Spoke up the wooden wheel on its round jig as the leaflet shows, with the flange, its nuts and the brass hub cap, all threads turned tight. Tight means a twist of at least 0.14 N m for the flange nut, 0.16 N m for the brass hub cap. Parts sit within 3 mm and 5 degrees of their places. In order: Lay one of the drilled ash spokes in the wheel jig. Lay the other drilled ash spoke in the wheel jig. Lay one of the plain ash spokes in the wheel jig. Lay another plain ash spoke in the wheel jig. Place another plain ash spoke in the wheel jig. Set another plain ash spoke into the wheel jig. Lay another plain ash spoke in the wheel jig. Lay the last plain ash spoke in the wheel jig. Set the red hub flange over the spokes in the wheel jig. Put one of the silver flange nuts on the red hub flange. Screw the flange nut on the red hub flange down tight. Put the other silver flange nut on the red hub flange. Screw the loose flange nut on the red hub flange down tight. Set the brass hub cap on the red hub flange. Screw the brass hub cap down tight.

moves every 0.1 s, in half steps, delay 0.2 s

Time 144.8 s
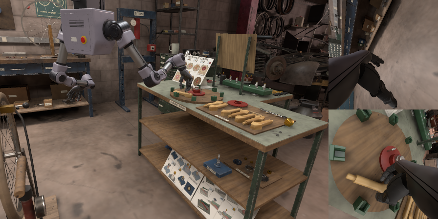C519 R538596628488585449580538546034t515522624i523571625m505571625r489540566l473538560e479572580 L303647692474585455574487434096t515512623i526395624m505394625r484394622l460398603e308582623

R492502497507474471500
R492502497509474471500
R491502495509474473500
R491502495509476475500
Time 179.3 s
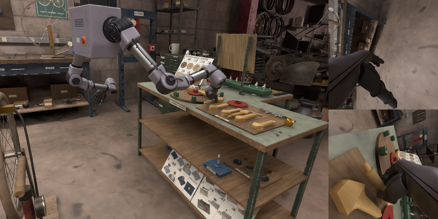C519 R583598576547583529447500585020t514527624i522561626m505562625r488541557l473538553e503562508 L362647673460585466548487413096t515512623i526395624m505394625r484394622l460398603e343582606

R433462582
R431476586r500501500l500501499
R429486587
R431494586
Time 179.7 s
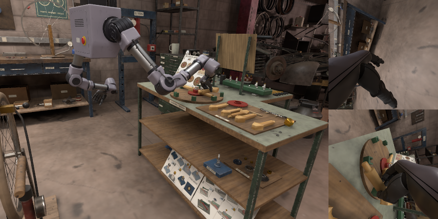C519 R573585588547583529448500585020t514527624i522561626m505562625r488542556l472539552e501565512 L362647673460585466548487413096t515512623i526395624m505394625r484394622l460398603e343582606

R428498589
R430500589
R428498589
R431500586
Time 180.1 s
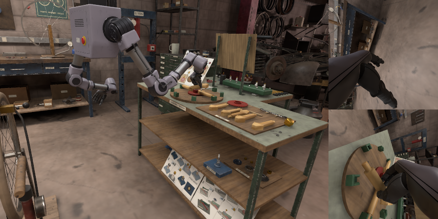C519 R559584606547583529448500585020t514527624i522561626m505562625r488543556l472540551e490573531 L362647673460585466548488413096t515512623i526395624m505394625r484394622l460398603e343582606

R435514580
R445530567
R466540540
R486540516
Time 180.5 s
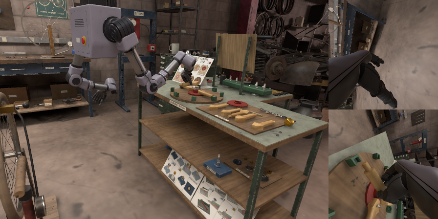C519 R544585624547583530447500585020t514527624i522561626m505562625r488543556l472540551e476576552 L362647673460585466548488413096t515512623i526395624m505394625r484394622l460398603e343582606

R500526500
hold
hold
hold
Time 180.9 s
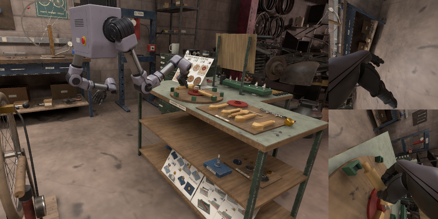C519 R540592629547583529447500585020t514527624i522561626m505562625r488543556l472540551e469577556 L362647673460585466548487413096t515512623i526395624m505394625r484394622l460398603e343582606

Rt506534486
hold
R500500500
hold
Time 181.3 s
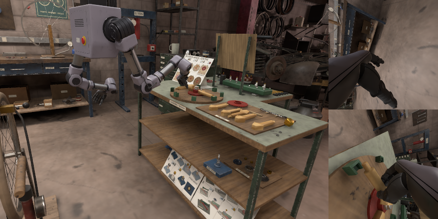C519 R540592629547583529447500585020t514527624i522561626m505562625r488543556l472540551e469577556 L362647673460585466548487413096t515512623i526395624m505394625r484394622l460398603e343582606

R500500500500500502500
R500502500503500506500
R500504502505502507500
R500508502
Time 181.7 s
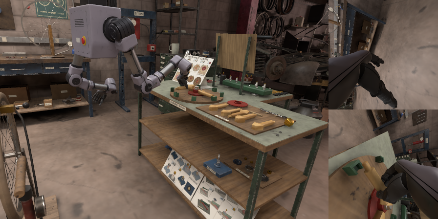C519 R540592629546583530447499585020t515527624i522561626m505562625r488543556l472540551e469577555 L362647673460585466548487413096t515512623i526395624m505394625r484394622l460398603e343582606

R500510500
R500514500
R502516500
R504516502
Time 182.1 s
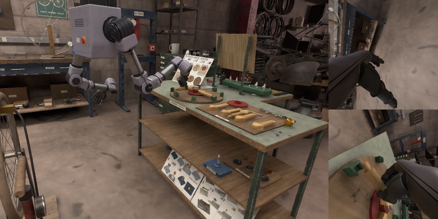C519 R540594629544584531448496586020t515527624i522561626m505562625r488543556l472540551e470577554 L362647673460585466548487413096t515512623i526395624m505394625r484394622l460398603e343582606

R504514504
R502514504
R500518500
R500520500
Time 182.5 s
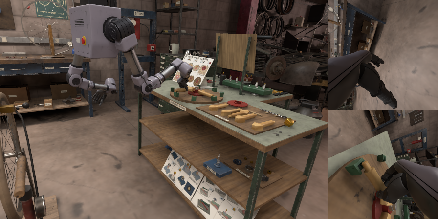C519 R541597630544584531448496585020t515527624i522561626m505562625r488543556l472540551e470577554 L362647673460585466548487413096t515512623i526395624m505394625r484394622l460398603e343582606

R500520500
R500514500
hold
hold
